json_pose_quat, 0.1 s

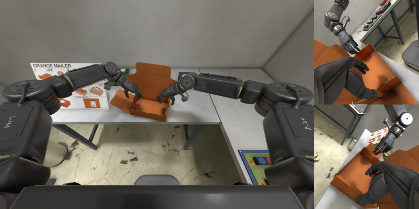R 530 -58 961, 0 0 -100, 26 96 0, 61, tips 13 4 104, 18 75 105, 3 82 106, -10 75 103, -23 77 91. L 569 147 964, 0 0 -100, 15 99 0, 51, tips 12 -8 104, 20 -71 105, 5 -71 106, -8 -34 55, -18 -33 50. Base. Head 0 52. Camera 131 -1 1449, 62 0 -79, 0 -100 0
{"right": {"position": [0.530, -0.058, 0.961], "rotation": [0.001, 0.132, 0.991, -0.002], "gripper": 0.061, "thumb": [0.013, 0.004, 0.104], "index": [0.018, 0.075, 0.105], "middle": [0.003, 0.082, 0.106], "ring": [-0.010, 0.075, 0.103], "little": [-0.023, 0.077, 0.091]}, "left": {"position": [0.569, 0.147, 0.964], "rotation": [0.000, -0.075, -0.997, 0.001], "gripper": 0.051, "thumb": [0.012, -0.008, 0.104], "index": [0.020, -0.071, 0.105], "middle": [0.005, -0.071, 0.106], "ring": [-0.008, -0.034, 0.055], "little": [-0.018, -0.033, 0.050]}, "base": [0.000, 0.000, 0.000], "head": [-0.001, 0.900]}

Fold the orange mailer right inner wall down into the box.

{"right": {"position": [0.540, 0.003, 0.944], "rotation": [0.000, 0.158, 0.987, -0.003], "middle": [0.003, 0.076, 0.106], "ring": [-0.010, 0.076, 0.103], "little": [-0.023, 0.078, 0.090]}, "left": {"position": [0.568, 0.149, 0.964], "rotation": [0.000, -0.075, -0.997, 0.002], "gripper": 0.050, "little": [-0.017, -0.033, 0.050]}}
